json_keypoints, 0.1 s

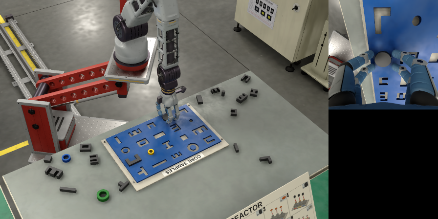R 485 -257 32, 0 0 -100, 65 -76 0, 40, tips 19 -28 146, 18 28 146, -18 28 146, -18 -28 146. Base. Camera 644 -1684 1443, -9 72 -69, 99 13 1
{"arm": {"points": [484.7, -257.5, 151.9, 465.1, -234.3, 32.0, 504.2, -280.0, 31.8], "thumb": [18.6, -28.3, 146.1], "index": [18.4, 27.9, 146.0], "middle": [-18.4, 28.1, 146.0], "ring": [-18.4, -28.3, 146.4]}, "base": [0.0, 0.0, 0.000]}

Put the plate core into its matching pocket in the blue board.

{"arm": {"points": [494.1, -247.9, 163.6, 469.5, -223.3, 43.7, 518.4, -271.9, 43.5], "thumb": [18.5, -32.3, 146.1], "index": [18.4, 32.3, 146.0], "middle": [-18.4, 32.4, 146.0], "ring": [-18.4, -32.0, 146.4]}, "base": [-0.1, 0.1, 0.000]}
